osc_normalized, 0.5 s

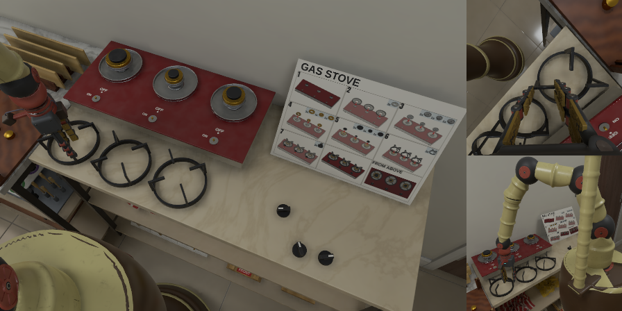R 419 324 937, 0 0 -100, 71 70 0, 46. Base. Camera 111 -328 1790, 46 20 -87, 38 -92 -1

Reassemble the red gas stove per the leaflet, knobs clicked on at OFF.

[0.021, 0.004, 0.368, 0.000, 0.000, 0.000, 0.60, 0.000, 0.000, 0.000]
